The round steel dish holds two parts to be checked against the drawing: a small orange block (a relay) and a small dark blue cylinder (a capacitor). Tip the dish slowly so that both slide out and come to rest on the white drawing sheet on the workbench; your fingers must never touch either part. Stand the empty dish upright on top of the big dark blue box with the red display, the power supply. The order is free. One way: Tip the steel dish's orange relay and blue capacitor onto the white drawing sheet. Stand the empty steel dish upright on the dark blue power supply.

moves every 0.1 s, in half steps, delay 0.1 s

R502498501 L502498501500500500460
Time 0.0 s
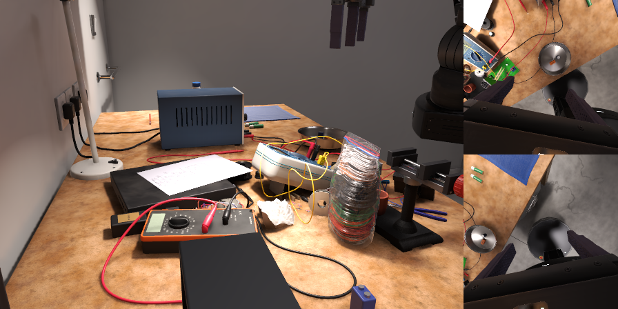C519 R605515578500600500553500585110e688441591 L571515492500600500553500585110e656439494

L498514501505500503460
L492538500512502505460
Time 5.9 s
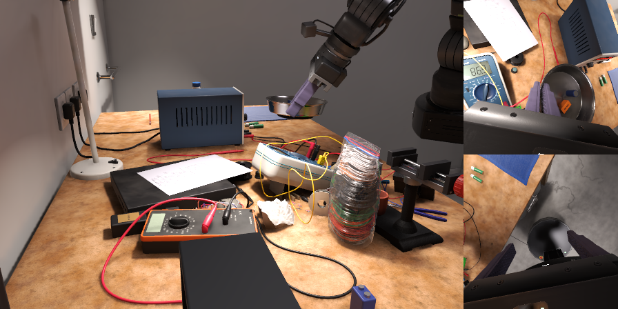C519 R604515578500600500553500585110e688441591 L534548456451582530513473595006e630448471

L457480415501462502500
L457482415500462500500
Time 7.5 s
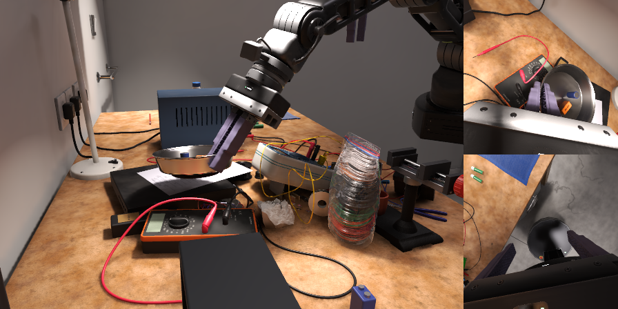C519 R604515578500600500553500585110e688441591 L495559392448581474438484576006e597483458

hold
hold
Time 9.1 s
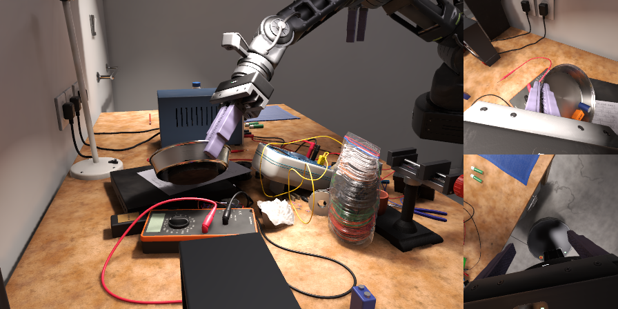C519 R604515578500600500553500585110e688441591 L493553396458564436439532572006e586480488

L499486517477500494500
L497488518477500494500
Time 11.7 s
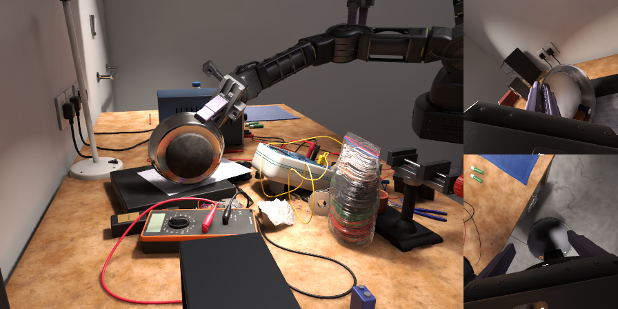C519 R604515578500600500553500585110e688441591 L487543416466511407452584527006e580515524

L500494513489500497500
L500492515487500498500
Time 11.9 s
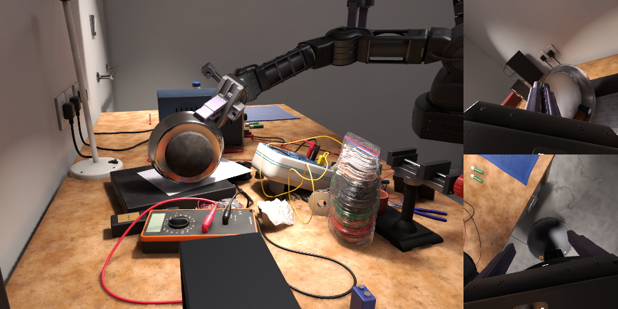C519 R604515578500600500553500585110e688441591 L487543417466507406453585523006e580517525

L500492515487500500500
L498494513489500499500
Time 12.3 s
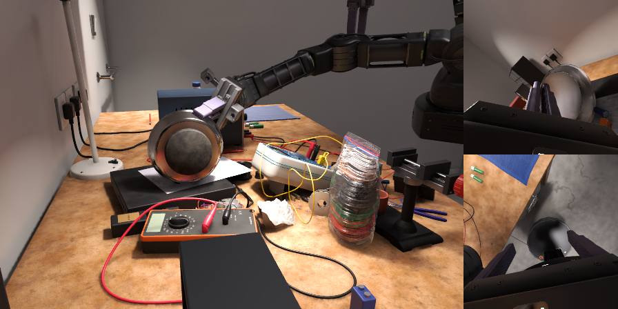C519 R604515578500600500553500585110e688441591 L486543420466500406455588516006e580521525

L500496508
hold
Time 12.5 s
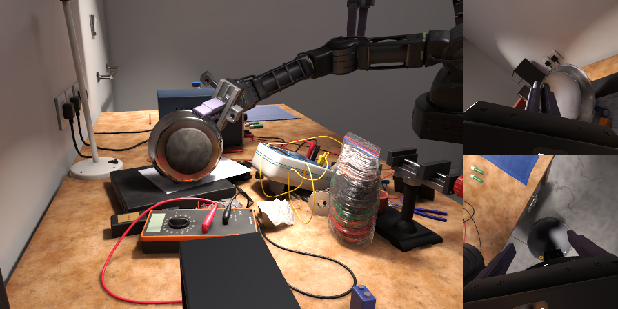C519 R604515578500600500553500585110e688441591 L486542422466497406456589513006e580523526

hold
hold
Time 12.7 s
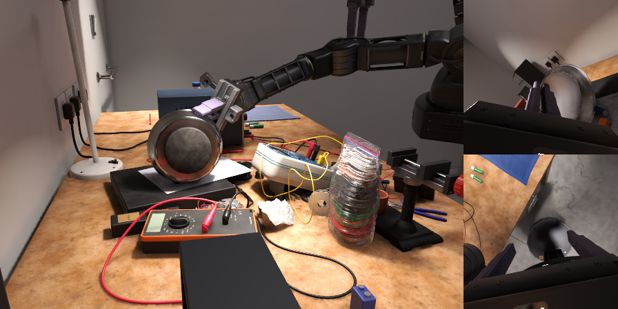C519 R604515577500600500553500585110e688441591 L486543422466497406456589513006e580523525

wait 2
L504494501498500501500
hold
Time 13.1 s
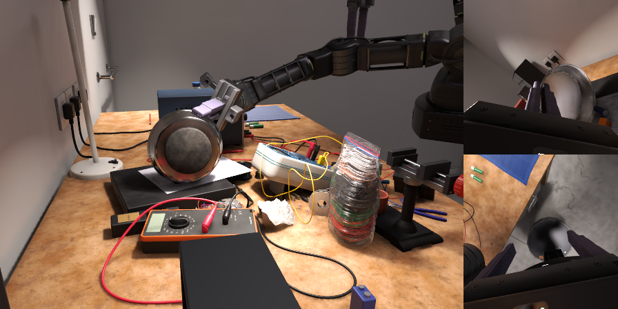C519 R604515578500600500553500585110e688441591 L486543422466497406456589513006e580523526

L504494501
hold
hold
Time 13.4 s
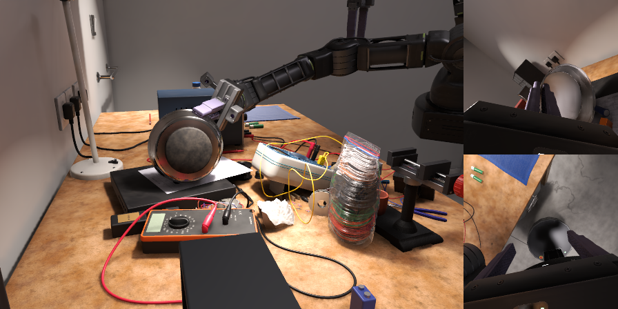C519 R604515578500600500553500585110e688441591 L486542422466497406456589513006e581523526

L506482492505500503500
L509466483514500504500
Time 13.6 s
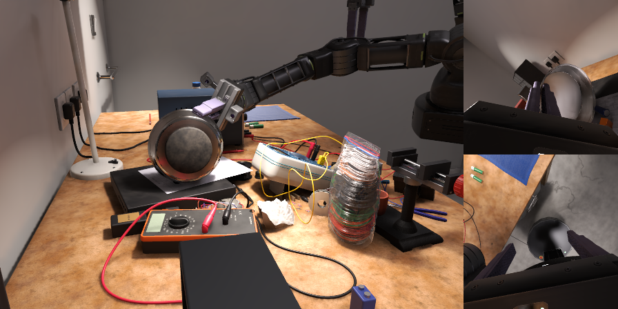C519 R604515578500600500553500585110e688441591 L486541421466498406455588514006e580521526

L513456481521500506500
L513454488524498510500
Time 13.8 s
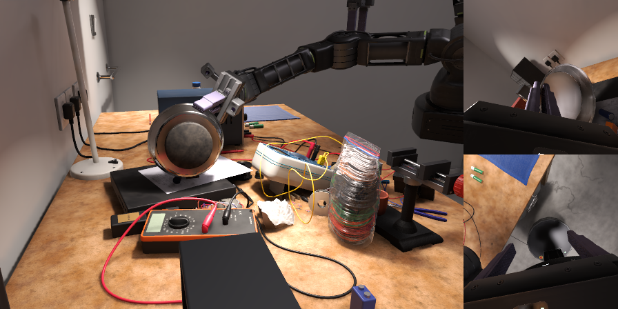C519 R604515577500600500553500585110e688441591 L487537418466505406454586521006e580514526

L512456498528498510500
L511460509533498511500
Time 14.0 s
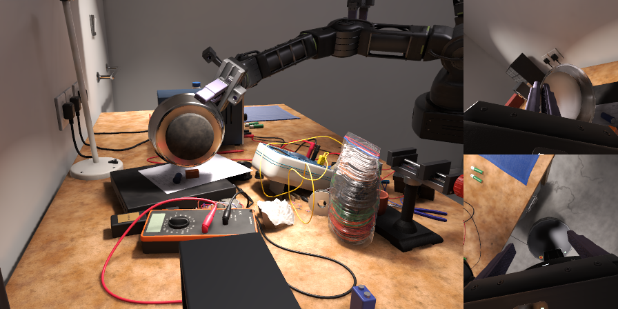C519 R604515578500600500553500585110e688441591 L488533418467514407451582530006e581505526

L510464520533498511500
L509468529533498511500
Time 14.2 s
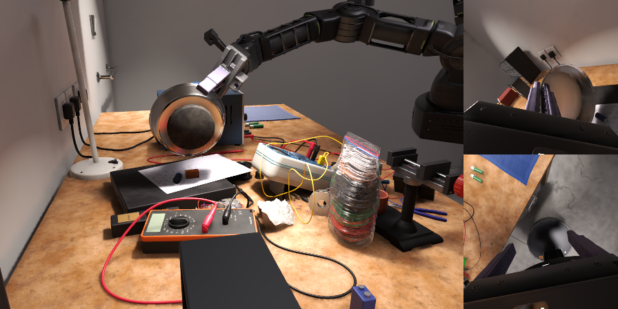C519 R604515578500600500553500585110e688441591 L489529420466525409447575540006e583494525

L507474536533500511500
L508478539533498513500
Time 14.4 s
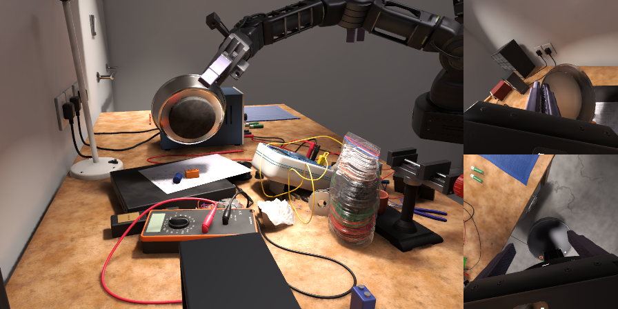C519 R604515578500600500553500585110e688441591 L489527424465535413445567549006e586485523

L506482546533498513500
L504484553533498511500
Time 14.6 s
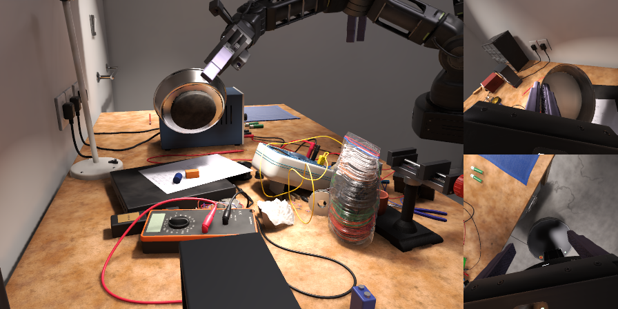C519 R604515578500600500553500585110e688441591 L490525429464544418442558557006e589478521

L503488558533498511500
L504490561535498512500
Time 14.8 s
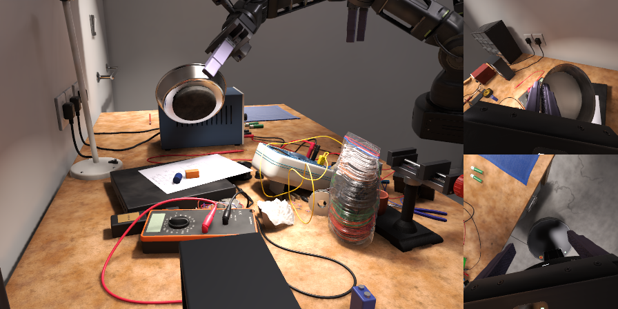C519 R604515578500600500553500585110e688441591 L490524435463553424439548563006e592473519

L503494566535498512500
L502496570533498513500
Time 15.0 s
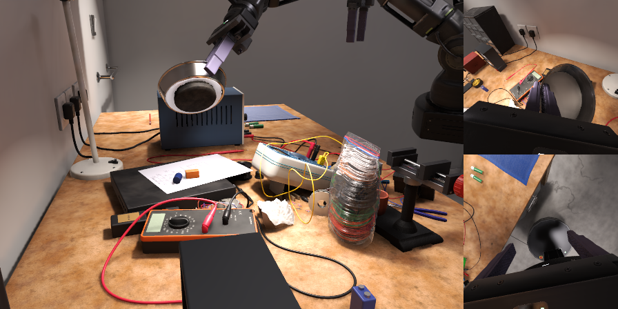C519 R604515578500600500553500585110e688441591 L490524442461562431437537569006e595468517

L502498575533498511500
L501500579533498511500
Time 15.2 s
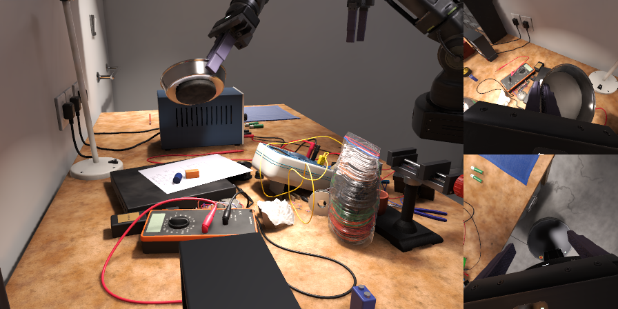C519 R604515578500600500553500585110e688441591 L490524450459568439435525572006e598464516

L500504582533498513500
L499506586533498513500
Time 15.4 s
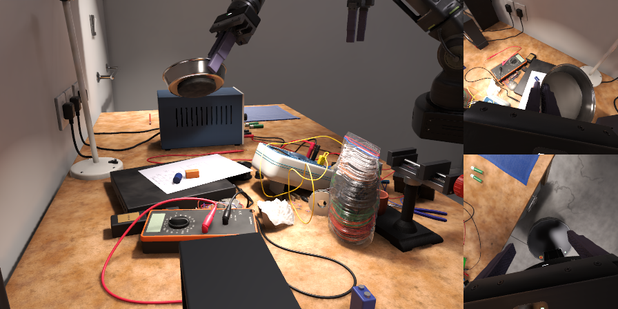C519 R604515578500600500553500585110e688441591 L490525459456573448434513574006e601461516

L498508590535498512500
L499512599535498512500
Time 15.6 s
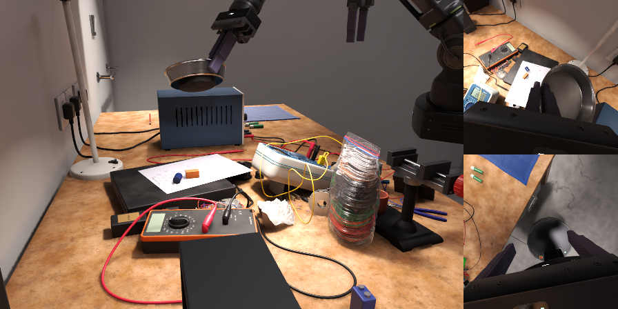C519 R604515578500600500553500585110e688441591 L489527469453578457433501574006e603459515

L497514601533498513500
L496518604531498514500
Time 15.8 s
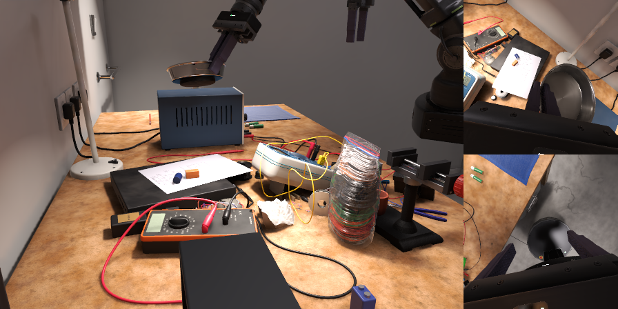C519 R604515578500600500553500585110e688441591 L489529480450580467433488573006e605457515

L497520599529500512500
L496524591524500510500
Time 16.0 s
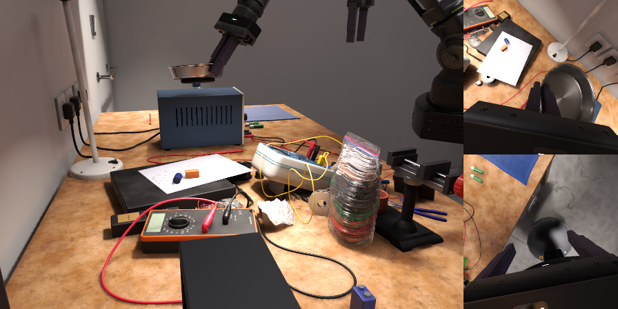C519 R604515578500600500553500585110e688441591 L488531491447581475433478571006e607456516

L498524576518498505500
L499526565514500504500
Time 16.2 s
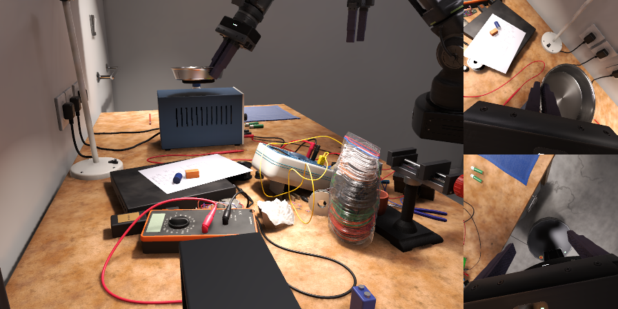C519 R604515578500600500553500585110e688441591 L488534500446582480433472569006e607457518

L499526546
L501524531
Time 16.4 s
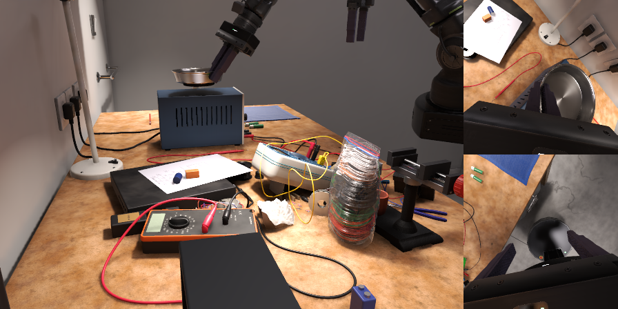C519 R604515578500600500553500585110e688441591 L487538505445582483433469568006e606458520

L503518516
L502512508
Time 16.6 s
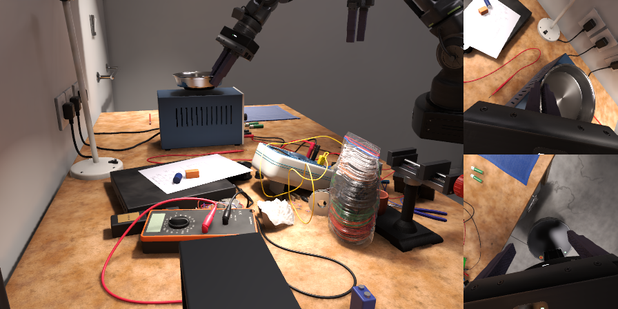C519 R604515578500600500553500585110e688441591 L487541507445582483434469568006e606459521

hold
L502498501
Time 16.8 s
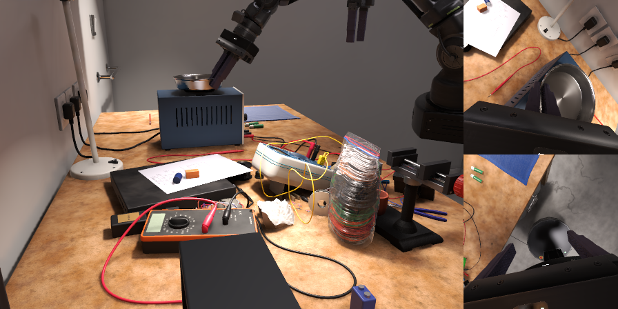C519 R604515578500600500553500585110e688441591 L487542507445582483434469568006e605459522

L504496501502500501500
hold
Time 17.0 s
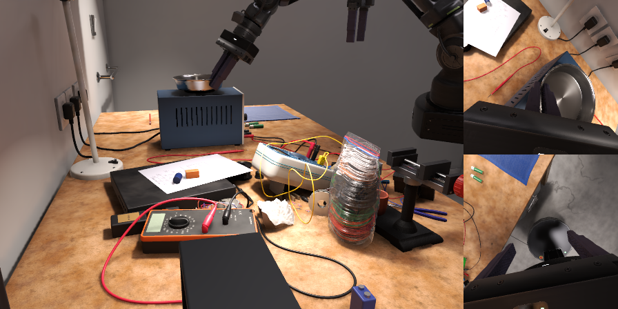C519 R604515578500600500553500585110e688441591 L487542507445582483434469568006e605459521

hold
L502498501501500502528
hold
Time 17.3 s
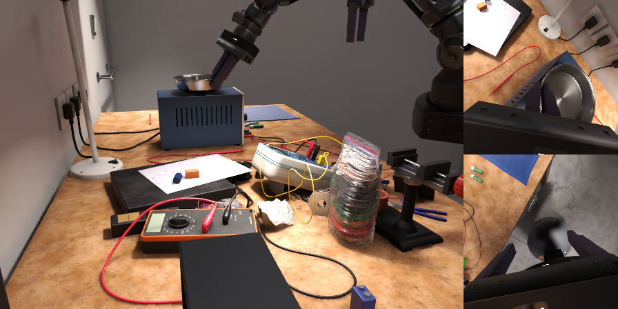C519 R604515578500600500553500585110e688441591 L487542507445582484434469568006e605459521

L502496501
hold
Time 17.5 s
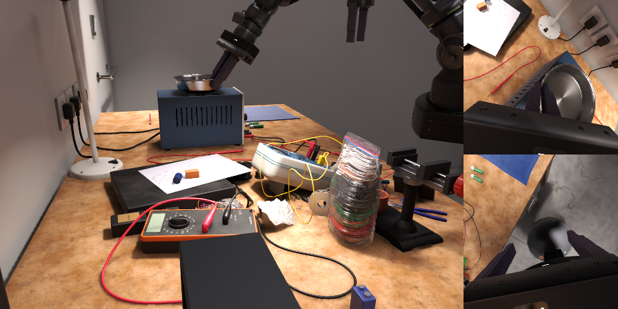C519 R604515578500600500553500585110e688441591 L487542507444581484434468568006e606459521

hold
hold
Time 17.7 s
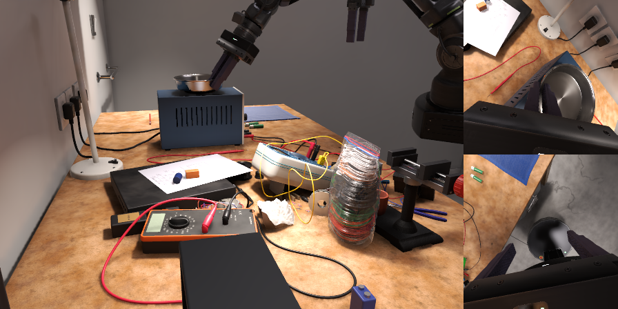C519 R604515578500600500553500585110e688441591 L487542507444581484434468568017e606459521

hold
hold
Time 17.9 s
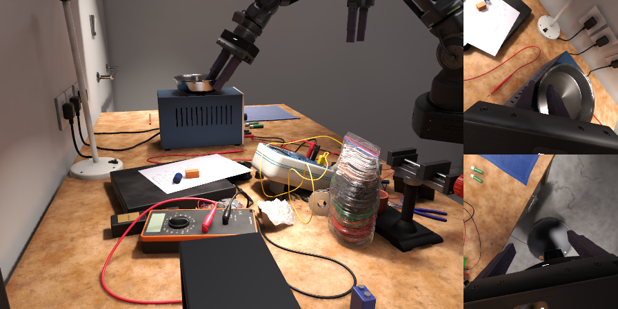C519 R604515578500600500553500585110e688441591 L487542507444581484434468568034e606459521

L504494499
L509478502
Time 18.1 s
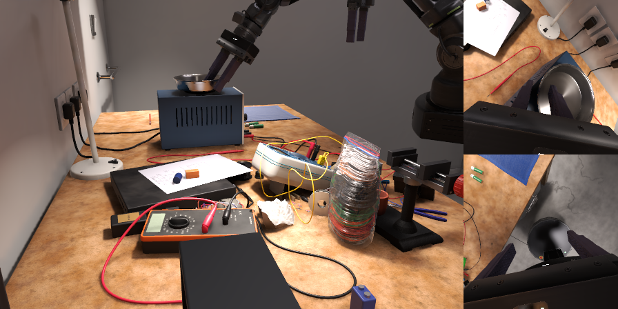C519 R604515578500600500553500585110e688441591 L487542507444581484434468568034e606459521

L514458504
L523440506
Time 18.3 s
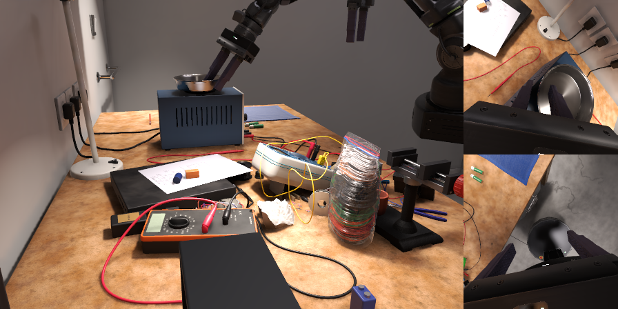C519 R604515578500600500553500585110e688441591 L488539508444581484434468568034e608457520

L530432508
L534432509
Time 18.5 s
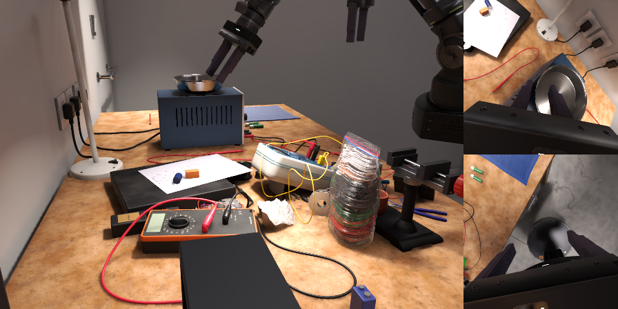C519 R604515578500600500553500585110e688441591 L490532508444581484434468568034e612454520

L535438510
L533450511
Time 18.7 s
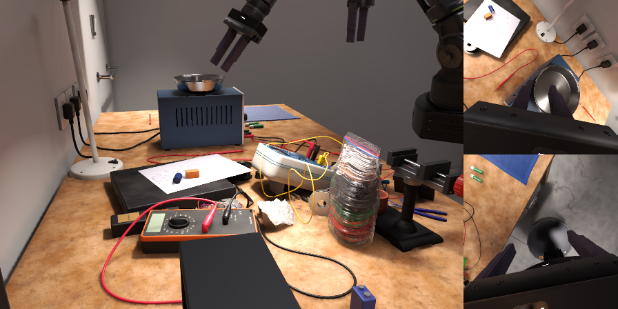C519 R605515578500600500553500585110e688441591 L494525509444581484434468568034e616451519

L530464508
L518480503
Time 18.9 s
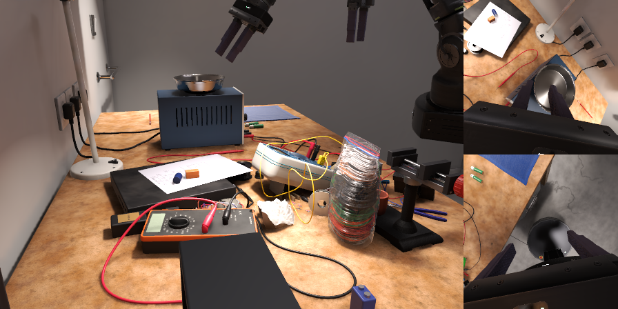C519 R605515578500600500553500585110e688441591 L497520511444581484434468568034e620449518

hold
L502498501
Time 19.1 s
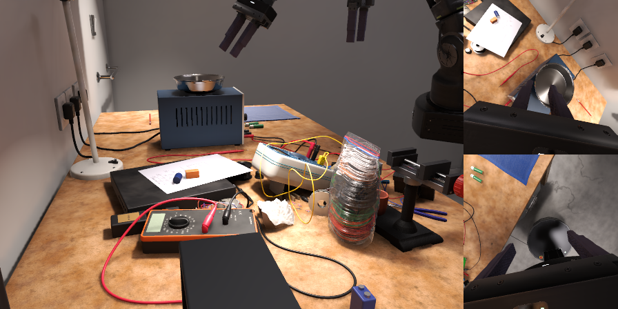C519 R605515578500600500553500585110e688441591 L499518511444581484434468568034e620448518

hold
hold
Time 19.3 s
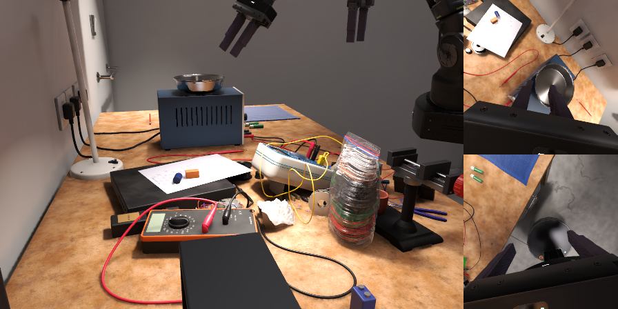C519 R604515578500600500553500585110e688441591 L498519511444581484434468568034e620448518

hold
hold
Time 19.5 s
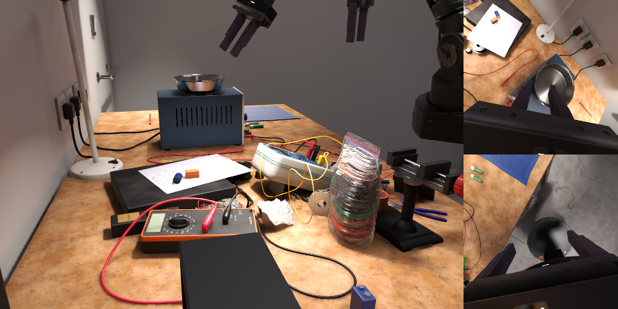C519 R605515578500600500553500585110e688441591 L499519511444581484434468568034e620448518

hold
hold
